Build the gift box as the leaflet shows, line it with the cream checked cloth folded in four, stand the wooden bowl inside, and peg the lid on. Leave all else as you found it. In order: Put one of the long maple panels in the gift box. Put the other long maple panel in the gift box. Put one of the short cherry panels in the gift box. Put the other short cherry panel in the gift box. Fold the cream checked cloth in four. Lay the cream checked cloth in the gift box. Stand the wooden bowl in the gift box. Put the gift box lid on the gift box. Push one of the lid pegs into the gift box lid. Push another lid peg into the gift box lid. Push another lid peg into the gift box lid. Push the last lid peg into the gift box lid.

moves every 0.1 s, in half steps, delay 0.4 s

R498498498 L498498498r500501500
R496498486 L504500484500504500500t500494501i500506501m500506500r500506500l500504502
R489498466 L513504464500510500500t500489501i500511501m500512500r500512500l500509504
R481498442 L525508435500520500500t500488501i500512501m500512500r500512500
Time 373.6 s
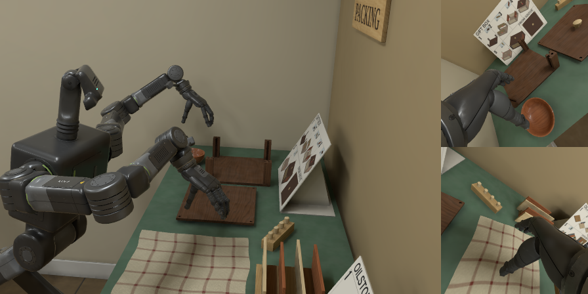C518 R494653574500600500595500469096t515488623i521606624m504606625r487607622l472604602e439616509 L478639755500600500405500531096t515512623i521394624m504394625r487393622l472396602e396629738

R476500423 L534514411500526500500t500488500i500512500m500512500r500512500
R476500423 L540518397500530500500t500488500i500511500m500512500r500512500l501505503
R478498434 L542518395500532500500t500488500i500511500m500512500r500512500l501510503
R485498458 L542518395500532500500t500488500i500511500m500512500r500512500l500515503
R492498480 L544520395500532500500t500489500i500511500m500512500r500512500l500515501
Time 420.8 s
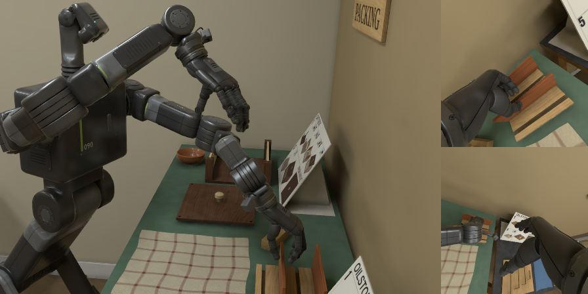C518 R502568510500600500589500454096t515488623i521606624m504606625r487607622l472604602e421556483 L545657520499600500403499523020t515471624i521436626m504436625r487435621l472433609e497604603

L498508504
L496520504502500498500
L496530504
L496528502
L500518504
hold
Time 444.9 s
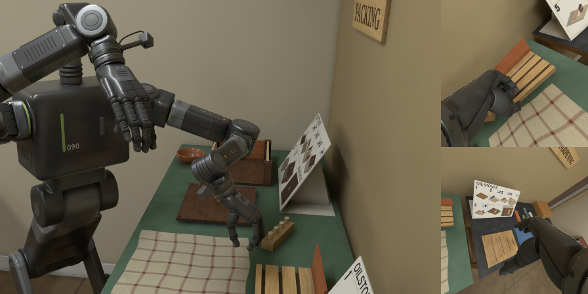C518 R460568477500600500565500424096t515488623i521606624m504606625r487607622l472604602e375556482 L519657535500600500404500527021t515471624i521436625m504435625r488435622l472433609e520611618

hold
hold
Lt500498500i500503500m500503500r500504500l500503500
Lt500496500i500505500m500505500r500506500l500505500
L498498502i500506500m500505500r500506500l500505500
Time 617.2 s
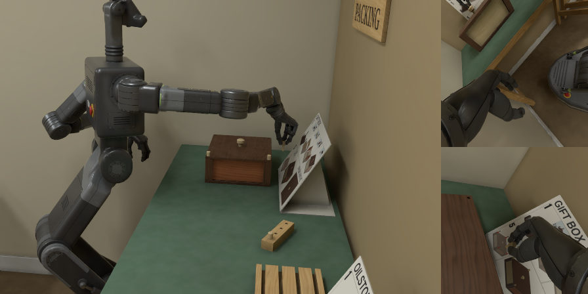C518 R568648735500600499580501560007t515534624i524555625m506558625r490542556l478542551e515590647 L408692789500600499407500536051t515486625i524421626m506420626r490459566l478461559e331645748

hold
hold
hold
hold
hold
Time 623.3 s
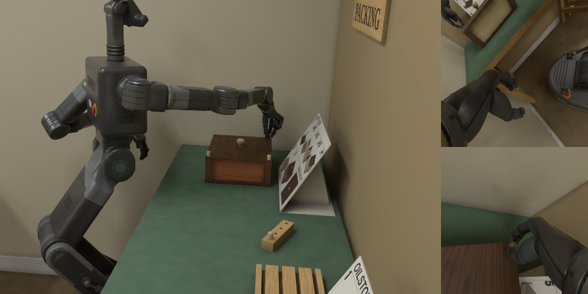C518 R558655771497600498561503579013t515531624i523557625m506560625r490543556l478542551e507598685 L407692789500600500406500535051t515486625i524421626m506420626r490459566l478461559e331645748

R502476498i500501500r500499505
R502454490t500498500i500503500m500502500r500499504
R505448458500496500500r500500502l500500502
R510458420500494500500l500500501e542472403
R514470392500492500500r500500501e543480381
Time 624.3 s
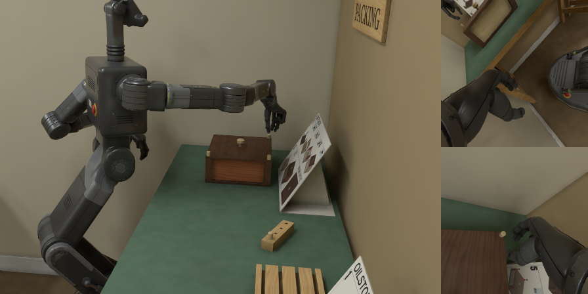C518 R560645756498600498558503581027t514526624i524568625m506568625r490540566l479539559e515592662 L407691789500600500406500535051t515486625i524421626m506420626r490459566l478461559e331645748

R513478386500492502500
R513478386500492502500e486490406
R511478388500490500500
R511478388500490500500
R511480388500490500500
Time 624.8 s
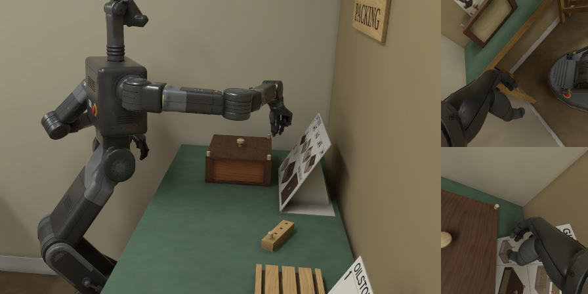C518 R561640730498600498552502585027t514526624i524568625m506568625r490540566l479539559e516590639 L407691789500600500406500535051t515486625i524421626m506420626r490459566l478461559e331645748

R511480386500492502500
R509484386500492502500
R507488386500490500500e462492429
R501498388500490500500
R495506386498492500500
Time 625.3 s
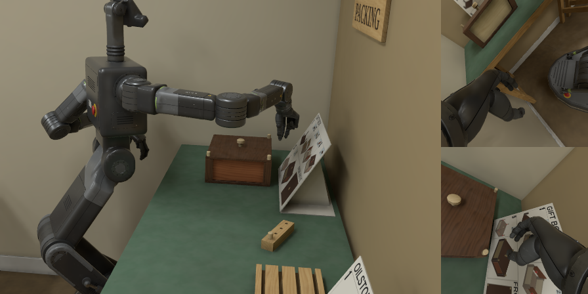C518 R564634698499600499544502590027t514526624i524568625m506568625r490540566l479539559e508590613 L407691789500600500406500535051t515486625i524421626m506420626r490459566l478461559e331645748

R489518390498492500500
R486526392500490500500
R482534392500490502500
R478536394500492502500
R478536396500492500500
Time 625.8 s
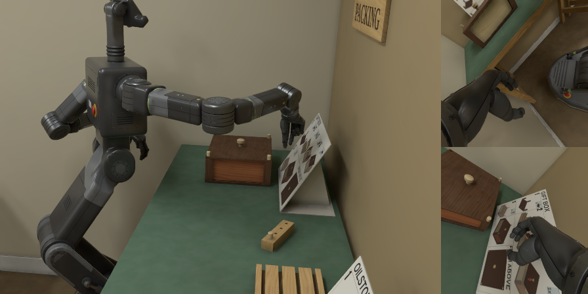C518 R564633672499600499538502592027t514526624i524568625m506568625r490540566l479539559e500589599 L407691789500600500406500535051t515486625i524421626m506420626r490459566l478461559e330645748

R478538394500490500500
R480538396500490500500
R480538394500492500500
R478536396500492500500
R476536397500490500500
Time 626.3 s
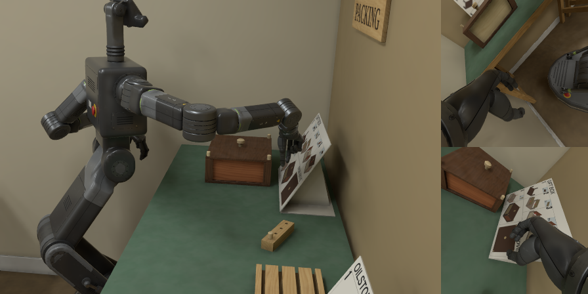C518 R557642642499600499530501595027t514526624i524568625m506568625r490540566l479539559e484591583 L407691789500600500406500535051t515486625i524421626m506420626r490459566l478461559e330645748

R478536394498490500500
R478538394498492500500
R478538394500492500500
R478536398500490500500
R478536400500490500500
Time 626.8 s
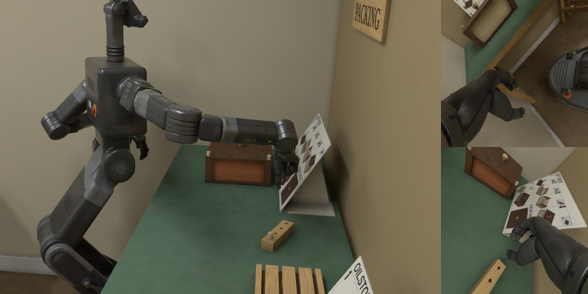C518 R552651618500600500523500597027t514526624i524568625m506568625r490540566l479539559e476590578 L407691789500600500406500535051t515486625i524421626m506420626r490459566l478461559e331645749

R480536408500492500500
R486542434498494500500
R493546466
R498532490
hold
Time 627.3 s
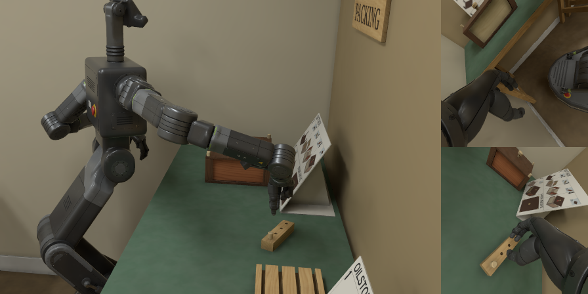C518 R545660591500600500516500599027t514526624i524568625m506568625r490540566l479539559e474590576 L407691789500600500406500535051t515486625i524421626m506420626r490459566l478461559e331645749

hold
hold
hold
R502498504
R502498506
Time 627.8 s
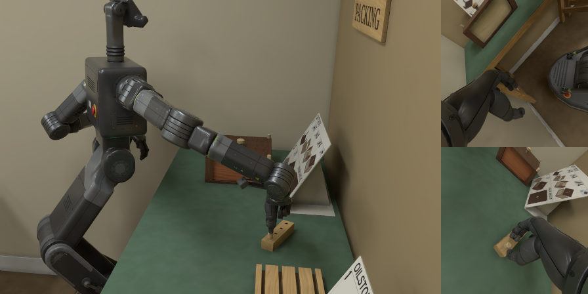C518 R543669581500600500513500599027t514526624i524568625m506568625r490540566l479539559e476593578 L407691789500600500406500535051t515486625i524421626m506420626r490459566l478461559e331645749

R502498508
hold
hold
hold
R502508500
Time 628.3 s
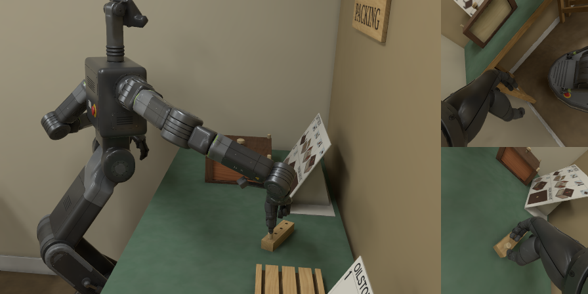C518 R543669582500600500513500599027t514526624i524568625m506568625r490540566l479539559e476593578 L407691789500600500406500535051t515486625i524421626m506420626r490459566l478461559e331645749

R504518500502500500500
R504524502
R502524502t501502500i500498500m500497500
R502516502t501504500i500496500m500495500
R502508502m500495500
Rt500503500i500496500m500495500e504492504
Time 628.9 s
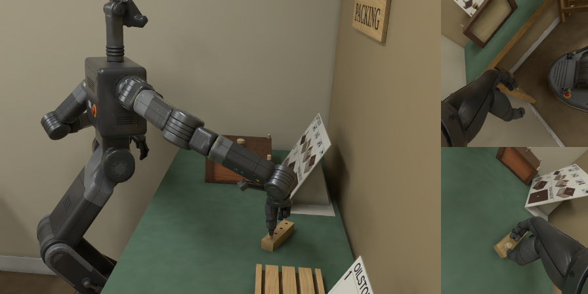C518 R544671582500600500513500599027t514526624i524568625m506568625r490540566l479539559e477594578 L407691789500600500406500535051t515486625i524421626m506420626r490459566l478461559e331645749

R500500502t500503500i500496500m500495500
R502498502i500496500m500495500
Rt500503500i500496500m500495500
Rt500503500i500496500m500495500
Rt500503500i500495500m500495500
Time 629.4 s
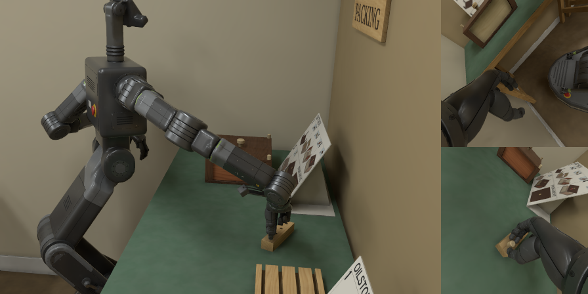C518 R544674582500600501513499599016t515531624i524563625m506560625r490540566l479539559e480594580 L407691789500600500406500535051t515486625i524421626m506420626r490459566l478461559e331645749

Rt500501500i500499500m500499499
Rt500507498i499498499m500497498r500500499l500500499
Rt501513496i499496498m499495497r500500497l501500497
Rt501514495i499494497m499494497
Rt501514495i499492497m499493497r500500497l501501497
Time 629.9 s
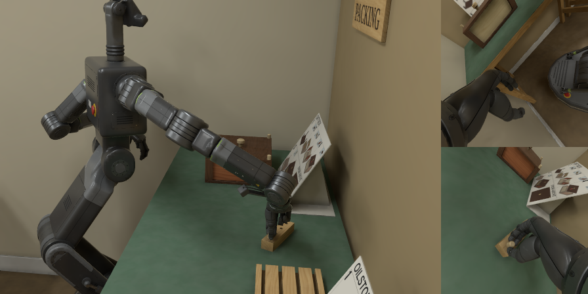C518 R544674582500600501513499599010t515532625i524558626m507555626r490540566l479539559e480595580 L407691789500600500406500535051t515486625i524421626m506420626r490459566l478461559e331645749

Rt501512496i498491497m500495498r500500497l501500498
Rt501511497m500496499l500500498
Rm500497499r500500497l500500498
R500494502
R500478502t501512496i498490497r499500497l500501498
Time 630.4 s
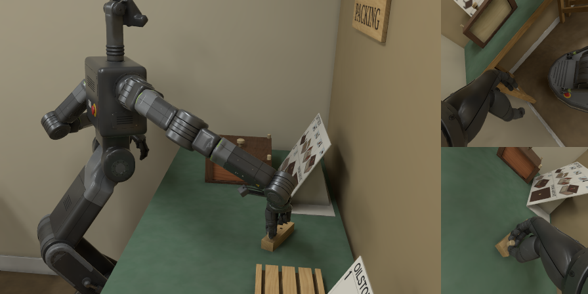C518 R544674582500600501513499599005t515536623i525559625m506552624r491540562l479540556e480595580 L407691789500600500406500535051t515486625i524421626m506420626r490459566l478461559e331645749

R500456504
R500430510
R496414520r500501499l500501498
R487428554
R478452589
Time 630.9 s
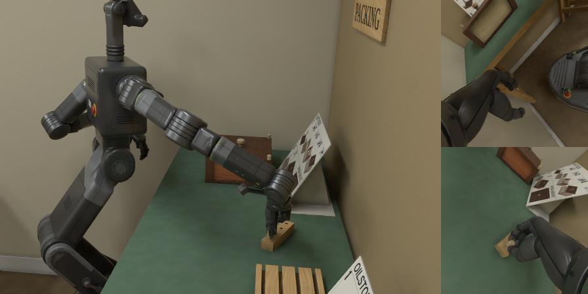C518 R544671582500600501513499599006t515535624i524559626m506552625r490540558l479540553e478593579 L407691789500600500406500535051t515486625i524421626m506420626r490459566l478461559e331645749

R475470611r500501499
R475474613
R475478613
R473478615m500498499r500502499
R473478615
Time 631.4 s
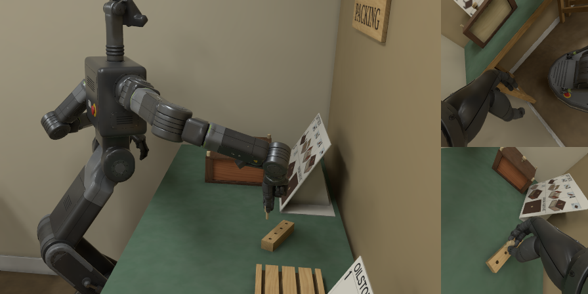C518 R541657594500600500513500599006t515535624i524559626m506552625r490541557l478541551e470587574 L407691789500600500406500535051t515486625i524421626m506420626r490459566l478461559e331645749

R473478615
R473476615
R473478613
R475478613
R475478613
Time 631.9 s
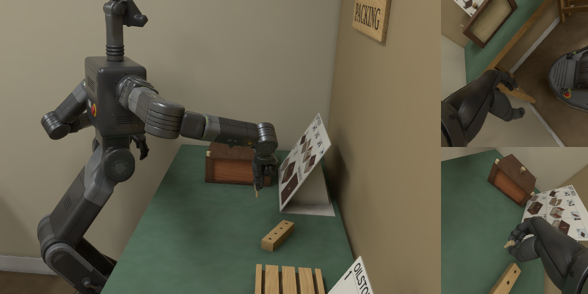C518 R535651622500600500513500599006t515535624i524559626m506552625r490543556l478541551e465585572 L407691789500600500406500535051t515486625i524421626m506420626r490459566l478461559e331645749

R475478613
R475478613
R473482613i497489496
R473486613
R473490615e565516551
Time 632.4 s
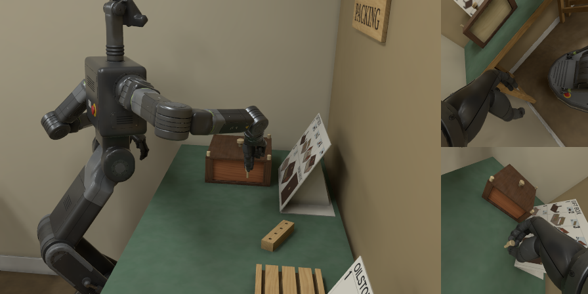C518 R528646650500600500513500599006t515535624i524559626m506552625r490543556l478541551e471587575 L407691789500600500406500535051t515486625i524421626m506420626r490459566l478461559e331645749

R475492615
R475496615
R473498613
R473498613
R473500613
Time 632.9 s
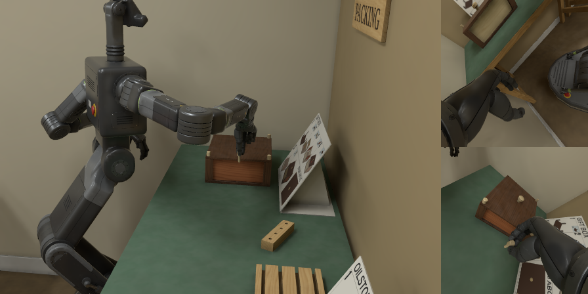C518 R521642681500600500513500599006t515535624i523559626m506552625r490543556l478541551e489592587 L407691789500600500406500535051t515486625i524421626m506420626r490459566l478461559e331645749

R473500615e558512601
R475500615m500499500e552508605
R475500613
R473500611
R473498613500500500500
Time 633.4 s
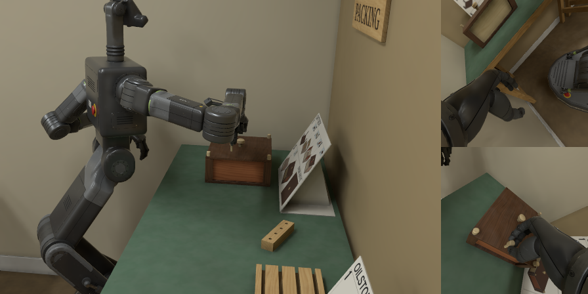C518 R515642707500600500513500599006t515535624i523559626m506552625r490543556l478541551e502597603 L407691789500600500406500535051t515486625i524421626m506420626r490459566l478461559e331645749

R473500613
R475502613
R475500613e505496612
R475500613
R475498611
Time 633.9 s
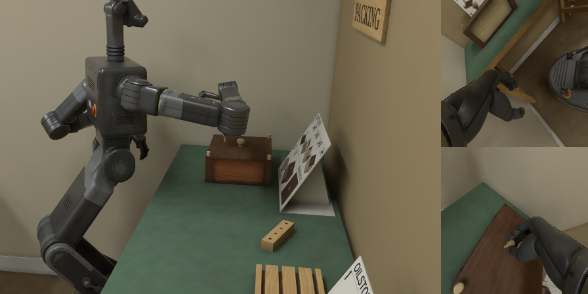C518 R508642735500600500513500599006t515535624i523559626m506553625r490543556l478541551e514599630 L407691789500600500406500535051t515486625i524421626m506420626r490459566l478461559e331645748

R474500607
R476502597
R484518568
R493530536
R500526510
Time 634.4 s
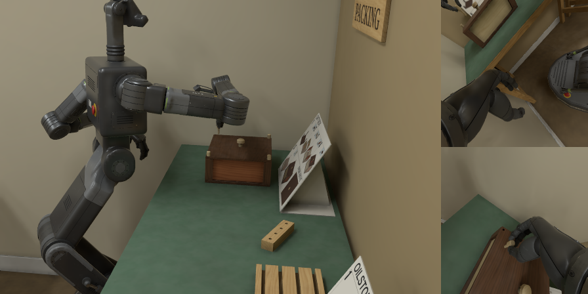C518 R502642764500600499513501599006t515535624i523559626m506553625r490543556l478541551e515599660 L407692789500600500406500535051t515486625i524421626m506420626r490459566l478461559e331645748

R502508502
hold
hold
hold
hold
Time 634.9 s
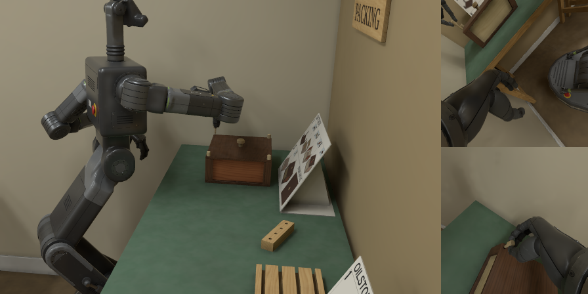C518 R499647776500600500513500599006t515535624i523559626m506553625r490543556l478541551e510602675 L407691789500600500406500535051t515486625i524421626m506420626r490459566l478461559e331645748

hold
R504500494t501511496i498488495
hold
hold
hold
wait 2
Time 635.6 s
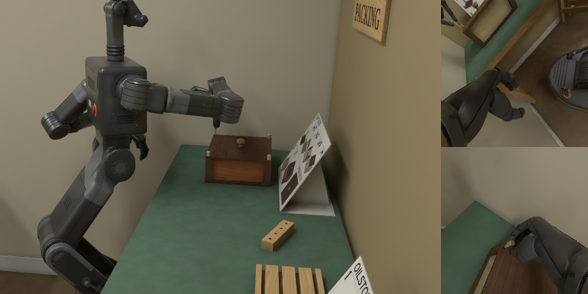C518 R499647776500600500513500599006t515535624i524559625m506552625r490543556l478541551e510602675 L407692789500600500406500535051t515486625i524421626m506420626r490459566l478461559e331645748

hold
hold
hold
R504502498502500500500
R506504498504500502500
R506504498
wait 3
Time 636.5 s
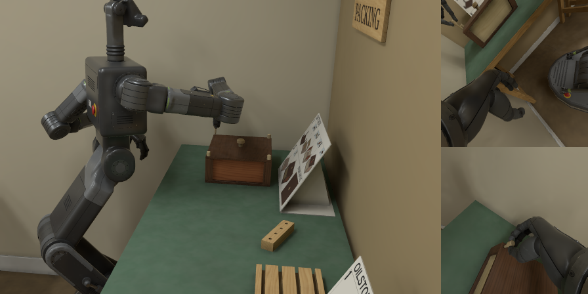C518 R499647776500600500513500599006t515535624i524558625m506552625r490543556l478541551e511602674 L407692789500600500406500535051t515486625i524421626m506420626r490459566l478461559e331645748

R502502500
R502504500502500498500
R502508500
R502508498
R502508498
R502510498
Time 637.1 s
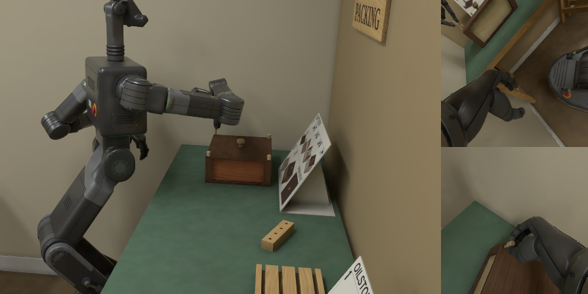C518 R500648776499600502513498599006t515535624i524558625m506552625r490543556l478541551e511603674 L407692789500600500406500535051t515486625i524421626m506420626r490459566l478461559e331645748

R502510500
R502510500
R502510498
R502512498
R502512498
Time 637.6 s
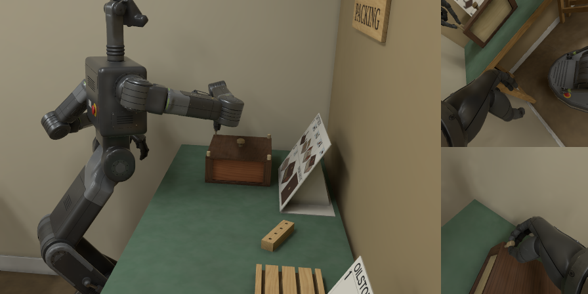C518 R500651776500600502513498599006t515535624i524558625m506552625r490543556l478541551e510605673 L407691789500600500406500535051t515486625i524421626m506420626r490459566l478461559e331645748

R502510498e500498500
R502510498
R502510500
R502508500
hold
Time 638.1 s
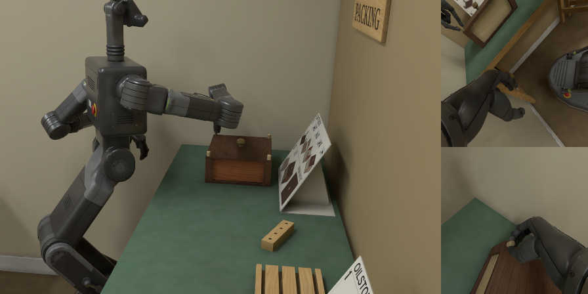C518 R500654776500600502513498599006t515535623i524558625m506552625r490543556l478541551e510606673 L407691789500600500406500535051t515486625i524421626m506420626r490459566l478461559e331645748

R502502498
hold
hold
Rt502509498i498492497m501500500
Rt501503499i499497499m501500500
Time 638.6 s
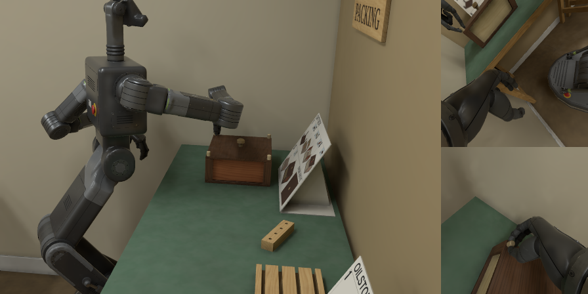C518 R500655776500600502513498599006t515535624i524558625m506552625r490543556l478541551e510606673 L407691789500600500406500535051t515486625i524421626m506420626r490459566l478461559e331645748

Rt500499500i500501500m500501500
Ri500501500
Rt499498500i500501500m500503500
Rt500498500i500502500m500503500
Rt500494500i500506500m500509500r500499501l500499501
Rt500493500m500511500r500499502l501497503
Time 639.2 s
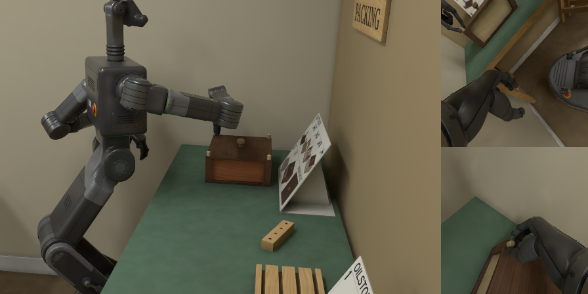C518 R500655776500600502513498599008t515533624i524560625m506553625r490543556l478541551e510606673 L407692789500600500406500535051t515486625i524421626m506420626r490459566l478461559e331645748

Rt501493501i500503500r500498506l500498505
Rt501495501m500504501r500499504
R502494500t501496501r500497504l500500503
R502476498r500498503l500501503
R498454496t500496500i500503500m500504500r500499503
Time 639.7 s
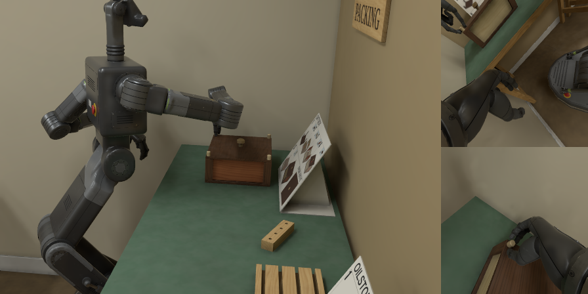C518 R500656776500600502513498599024t515526624i524566625m506564625r490542558l479539554e510607673 L407691789500600500406500535051t515486625i524421626m506420626r490459566l478461559e331645748

R474438485t500493500i500509500m500510500l501500502
R445434471t500490500i500513500m500513500r500501503l501499502
R425434462t500494500r500500502
R417436458r500501501l500500501e508466494
R417440458e506464500
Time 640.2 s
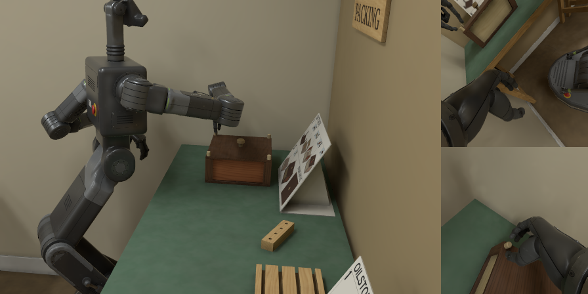C518 R499650776500600502513498599031t515521625i524567625m506568626r490539564l478540558e510604673 L407692789500600500406500535051t515486625i524421626m506420626r490459566l478461559e331645748

R421444460e502466506
R433452466e498472512
R449462475e500476508
R474482485
hold
